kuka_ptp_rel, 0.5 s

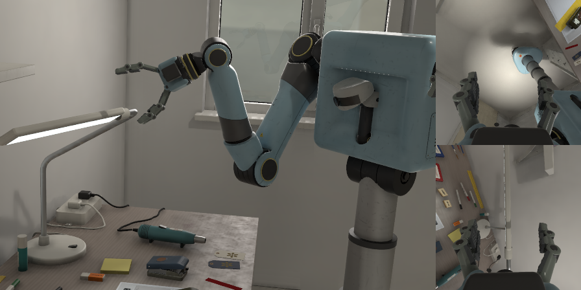R joints 32 -4 128 -36 -100 -65, 528 -348 496, 70 -52 -49, 23 -48 85, 104. L joints 16 146 131 -35 72 -157, 267 332 575, 0 0 -100, 0 -100 0, 104. Torso joints 556. Camera 1210 811 703, -62 -75 -23, -78 63 5

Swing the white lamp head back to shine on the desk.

R: PTP_REL {A1 0.71, A2 -3.77, A3 0.17, A4 -3.60, A5 0.96, A6 -2.44}
L: PTP_REL {A1 0.09, A2 -0.50, A3 -0.03, A4 -0.38, A5 0.27, A6 0.25}
